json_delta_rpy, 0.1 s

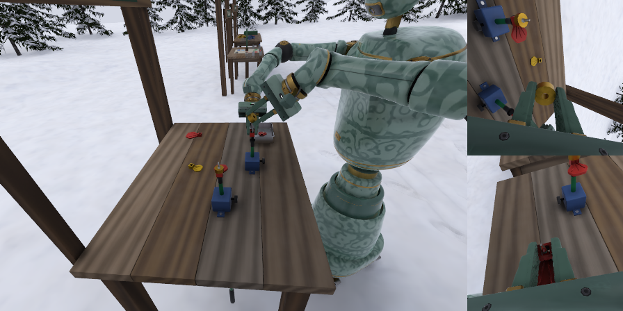R 522 115 165, 0 81 -59, 100 0 -1, 18. L 516 271 295, 73 -21 -66, 56 -37 74, 25. Base. Camera 515 834 546, 10 -82 -56, -100 -9 -4

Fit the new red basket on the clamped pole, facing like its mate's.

{"right": {"position": {"x": 0.0, "y": -0.1, "z": -4.7}, "grip": 0.00}, "left": {"grip": 0.00}}
